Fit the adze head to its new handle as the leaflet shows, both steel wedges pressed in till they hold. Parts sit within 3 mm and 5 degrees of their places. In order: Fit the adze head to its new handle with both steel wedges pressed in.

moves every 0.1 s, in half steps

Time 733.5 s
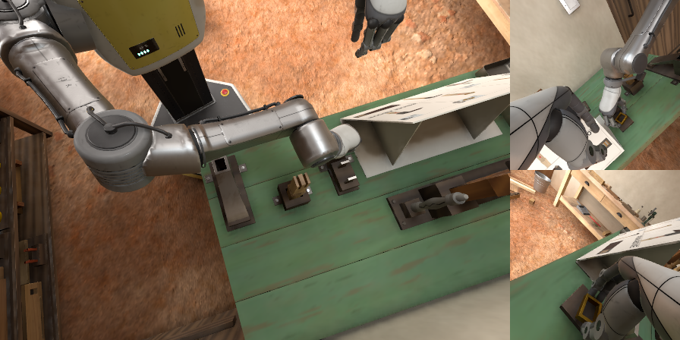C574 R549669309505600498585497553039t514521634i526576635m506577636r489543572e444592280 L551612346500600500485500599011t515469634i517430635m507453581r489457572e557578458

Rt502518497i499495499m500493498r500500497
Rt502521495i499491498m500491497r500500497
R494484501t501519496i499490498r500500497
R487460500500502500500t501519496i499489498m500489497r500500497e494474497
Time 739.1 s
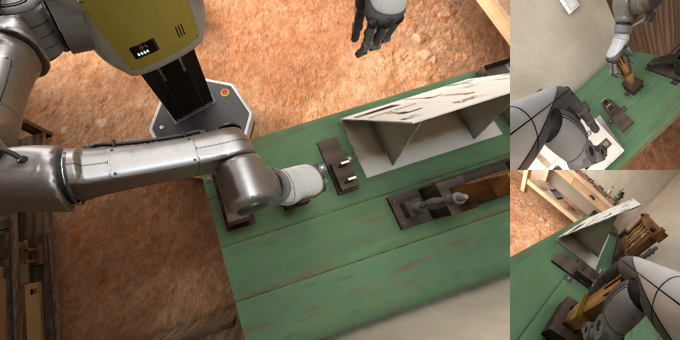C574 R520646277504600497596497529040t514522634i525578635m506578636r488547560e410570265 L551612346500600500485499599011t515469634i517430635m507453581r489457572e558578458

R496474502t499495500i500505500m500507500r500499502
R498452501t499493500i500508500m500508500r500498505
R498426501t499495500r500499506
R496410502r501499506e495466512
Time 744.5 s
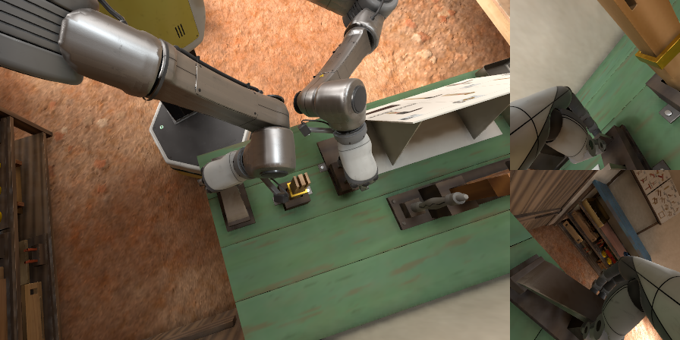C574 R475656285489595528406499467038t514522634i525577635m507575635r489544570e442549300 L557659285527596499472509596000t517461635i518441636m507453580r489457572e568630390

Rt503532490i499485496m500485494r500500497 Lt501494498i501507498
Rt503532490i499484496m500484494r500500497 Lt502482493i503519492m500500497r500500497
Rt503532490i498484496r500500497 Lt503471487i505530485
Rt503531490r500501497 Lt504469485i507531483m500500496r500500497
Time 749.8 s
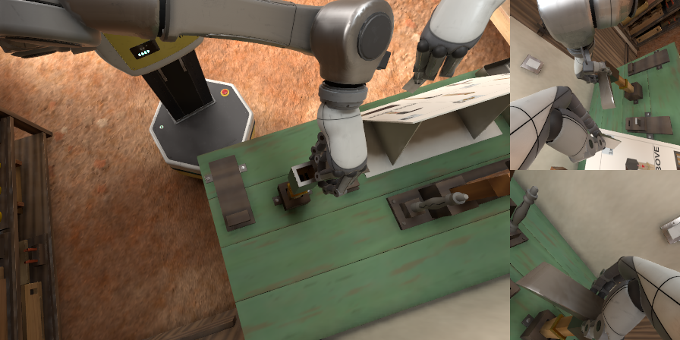C574 R528618279473596488534498406036t514523634i525576636m508575636r489546560e444546306 L570598316522597486556500583000t517458634i518443636m507451568r489453560e573593417

R496542502t501532490e516524496 Lt503469485
R496542502t501531490e516524496 Lt503469485
R496538502t501531490e515524494 Lt503469485
R496528502t501531490e513522495 Lt503469485
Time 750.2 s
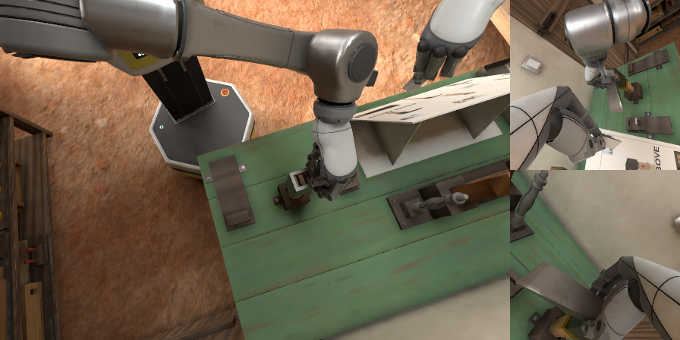C574 R528629279473596488534498406036t514523634i525576636m508575636r489546560e446550305 L570598316522597486556500583000t517458634i518443636m507451568r489453560e573593417

R496516502t501532490e511516499 Lt503469485
R496504502t501532490e509512500 Lt503469485
Rt501532490e507508501 Lt503469485
Rt501531490 Lt503469485
Rt501531490 Lt503469485
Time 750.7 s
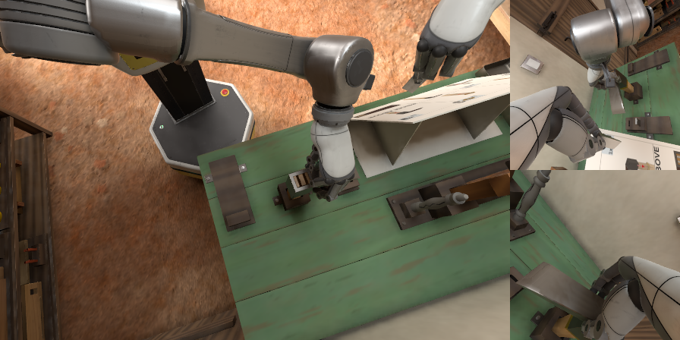C574 R528631279474596488534497406036t514523634i525576636m508575635r489546560e447551305 L570598316522597486556500583000t517458634i518443636m507451568r489453560e573593417

R496502500t500521495i499489498m499489497 Lt503469485
Rt500505499i500497499m500497499 Lt503469485
R496500502t500499500i500501500m500501500 Lt503469485
R496500502 Lt503469485
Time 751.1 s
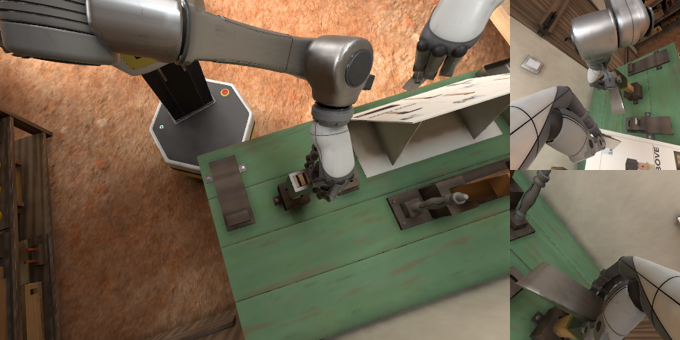C574 R528631279474596488534497406040t514521634i525578636m508576636r489546560e447551305 L570598316522597486556500583000t517458634i518443636m507451568r489453560e573593417

Ri500501500m500501500 Lt503469485
Rt500500499i500501500m500501500 Lt503469485
Rt500497500i500504500m500504500 Lt503469485i507532482
R496494500t499494500i500507500m500509500r500498504 Lt503469485
R497486499t499492501i500509500m499510500r500499506 Lt503469485
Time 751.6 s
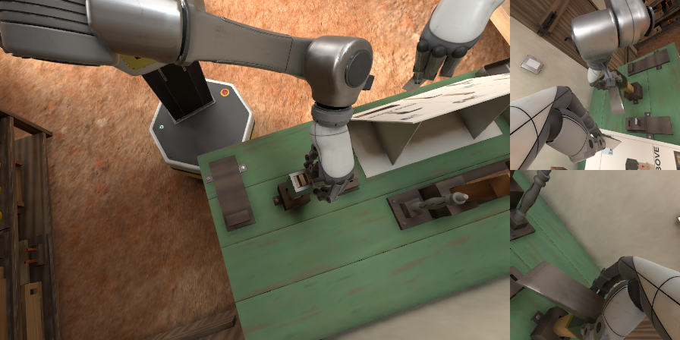C574 R528631279474596488534497406047t513518634i525582636m508581636r489546561e447551305 L570598316522597486556500583000t517458634i518443636m507451568r489453560e573593417

R498466501t499492500i500510499m499510499r500499506 Lt503469485
R491448500i500506500r500499506 Lt503469485
R476436497501496497500m500503500r500499505e472464499 Lt503469485
R456438494501486497500 L491498496500502500500t503469485
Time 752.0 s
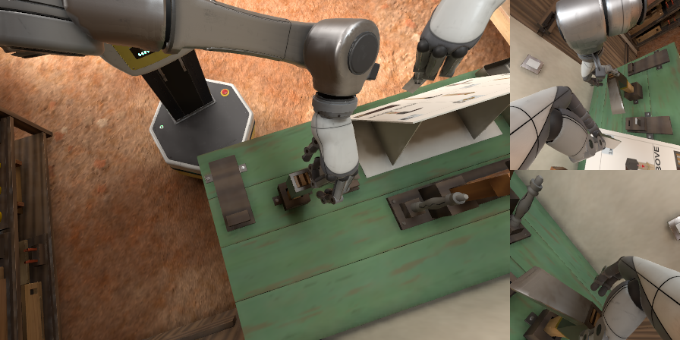C574 R527624279474596488534497406064t512511634i526591635m507591635r489544569e443546305 L570598316522597486556500583000t517458634i518443636m507451568r489453560e573593417

R428460488504472498500 L473502483500508500500t503469485
R409484482505460497500 L452506464498514501500t503469485
R400496478509452495500 L437510450498522501500t503469485
R399498481509448495500e362482424 L426512442497530504500t503469485
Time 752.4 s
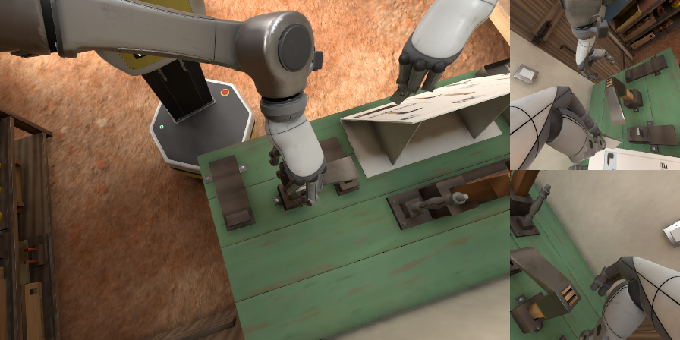C574 R510617275481597484559498419064t512511634i526591636m507591636r489544571e420535293 L562600310519597483564501577000t517458634i518443636m507451568r489453560e573596409

R400500483509446495500e360496432 L423514439496536505500t503469485
R407500486509450495500e363510439 L421516440496540505500t503469485
R416500486507458496500e381518450 L420516438496540505500t503469485
R429500486506470499500e405518466 L419516437496540505500t503469485
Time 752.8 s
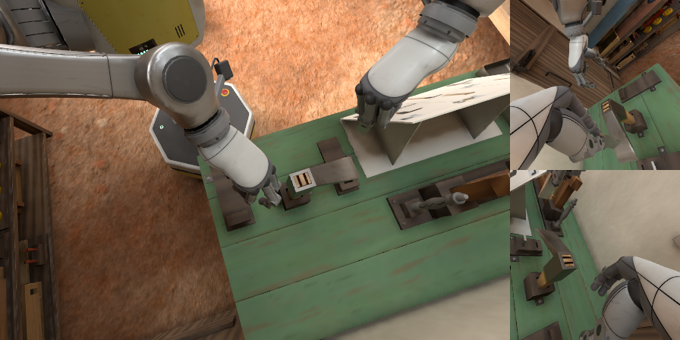C574 R491616272490598483584499445064t512511634i526591636m507591636r489544571e391535280 L545603296510597476583505556000t517458634i518443636m507451568r489453560e572601392

R444502489504480500500e432516479 L420516438497540504500t503469485
R462502493504488500500e455512488 L423516441497536504500t502469485
R480498497 L431518446497528504500t502469485
L441520457497518504500t502469485
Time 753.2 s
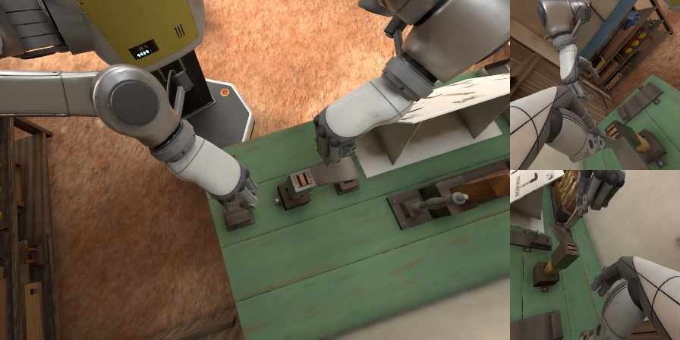C574 R483617270492598485589500454064t512511634i526591636m507591636r489544571e380537278 L530607284502596473594508534000t517458634i518443636m507451568r489453560e566604374

R499498503500500500500 L456518469498510501500t502469485
L469512480t502469485
L482506491t502469485
Lt502469485
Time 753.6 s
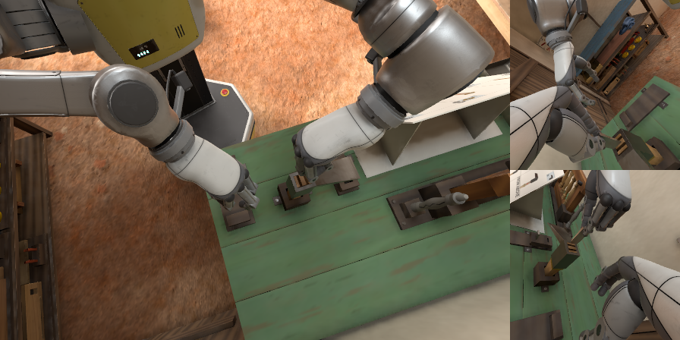C574 R483617270492599485589500454064t512511634i526591636m507591636r489544571e380537278 L522611277499596473596508528000t517458634i518443636m507451568r489453560e563606368

L499498503498500501500t502469485
Lt502469485
Lt502469485
Lt502469485
Rt500499500i500502500m500498499 Lt502469485
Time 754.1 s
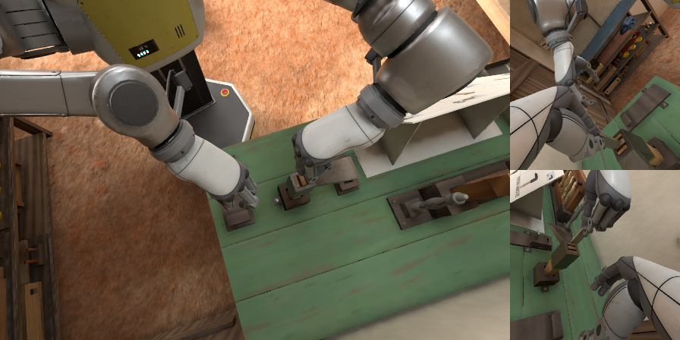C574 R483617270492599485589500454065t512511634i526591636m507591635r489544571e380537278 L522611277499596472596509528000t517458634i518443636m507451568r489453560e564607369

Rt499494501i497508501m499483492 Lt502469485
Rt498486501i494512501m499462473 Lt502469485
Rt498484500i494513500m500462455 Lt502469485
Rt498486499i494512498m497477460 Lt502469485
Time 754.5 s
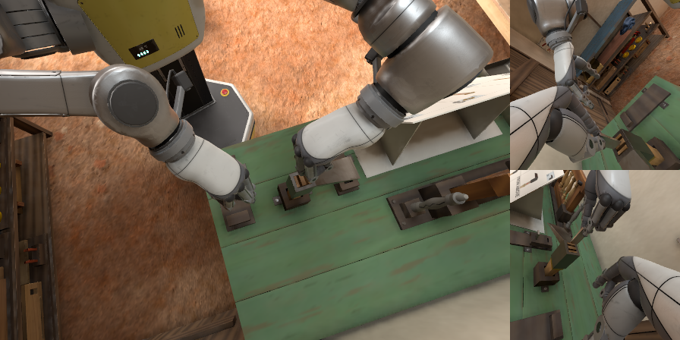C574 R483617270492599485589500454067t509495634i521605637m505551598r489544571e380537278 L522611277499596472596509528000t517458634i518443636m507451568r489453560e564607369

Ri494511497m500491478 Lt502469485
Rt500497499m501499490 Lt502469485
Ri499502499m501500494 Lt502469485
Lt502469485
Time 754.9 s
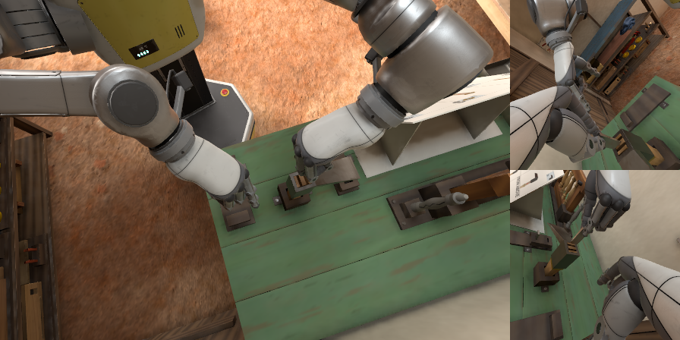C574 R483617270492599485589500454073t509490633i517612634m506547582r489544571e380537278 L522611277499596472596509528000t517458634i518443636m507451568r489453560e564607369

L498500501t502469486
L498506501502498499500t502469486
L497510499t502469485
L498508501t502469485
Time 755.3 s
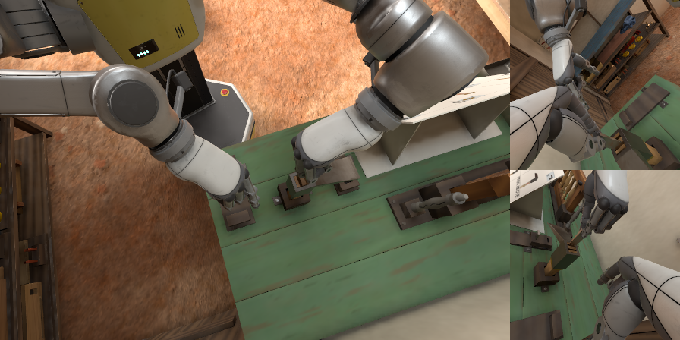C574 R483617270492599485589500454074t509490633i517612634m507547580r489544571e380537278 L522613277500596473595509529000t517458634i518443636m507451568r489453560e564607369

L496506502t502469485
L496508502t502469485
L498508501t502469485
L498508501t502469485
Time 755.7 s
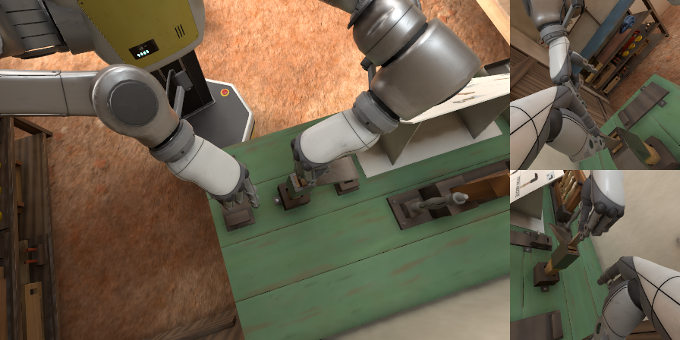C574 R483617270492599485589500454074t509490633i517612634m507547580r489544571e380537278 L522615277500596473595509529000t517458634i518443636m507451568r489453560e564609369

L498506501t502469485
Lt502469486
Lt502469486i507533482
Lt502469485
Lt502469485
Lt502469485
Rt501505501i500494501 L499500503t502469486
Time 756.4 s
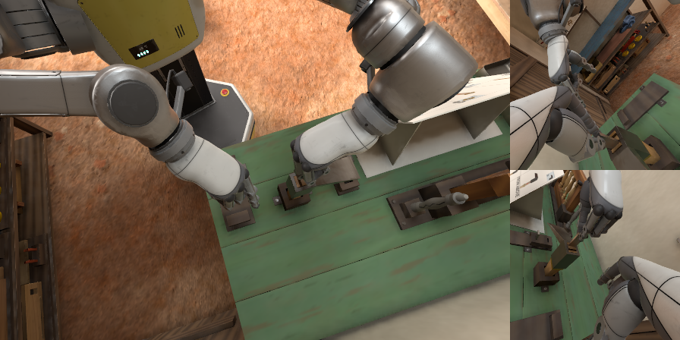C574 R483617270492599485589500454073t509490633i517612634m507547580r489544571e380537278 L522615277500596473595509529000t517458634i518443636m507451568r489453560e564609369

Rt501508501i499490501 L499512503t502469486
Rt502510501i500488501 L498522501t502469486
Rt502510500i500490500 L498526501t502469486
Rt502510500i500490500 L496520502t502469485
